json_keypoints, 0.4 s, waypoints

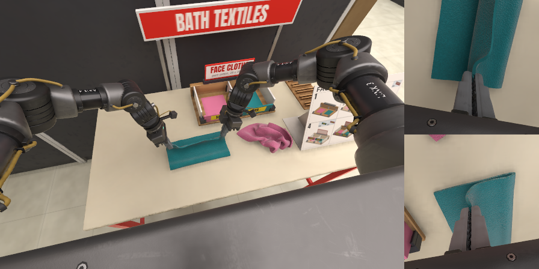R 502 -194 69, -14 26 -96, -99 -8 12, 2. L 488 52 69, -20 -27 -94, -98 -3 21, 3. Base. Head -12 58. Camera 118 -14 721, 52 -11 -85, -21 -98 0
{"right": {"points": [518.6, -224.9, 183.8, 513.4, -193.3, 67.6, 491.3, -195.1, 70.3]}, "left": {"points": [511.4, 84.3, 181.8, 476.8, 51.3, 71.2, 499.0, 52.0, 66.4]}, "base": [0.0, 0.0, 0.000], "head": [-0.208, 1.014]}

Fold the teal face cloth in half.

{"right": {"points": [554.3, -222.4, 146.7, 560.5, -190.8, 28.4, 510.8, -194.8, 35.5]}, "left": {"points": [549.6, 86.0, 144.1, 496.9, 52.4, 38.7, 545.0, 53.7, 26.0]}}
